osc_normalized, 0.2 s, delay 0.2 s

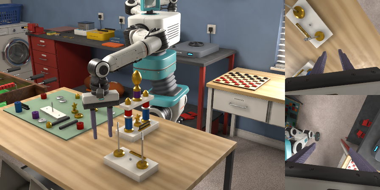R 138 -507 1093, 0 0 -100, 0 -100 0, 128. L -69 731 945, 0 1 -100, 73 68 0, 46. Base. Camera -684 1619 1506, 42 -84 -35, -90 -44 -1

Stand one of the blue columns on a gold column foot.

[0.000, 0.000, 0.000, 0.000, 0.000, 0.000, -1.00, 0.285, -0.075, 0.007, 0.013, -0.004, -0.021, 0.28, 0.000, 0.000, 0.000]
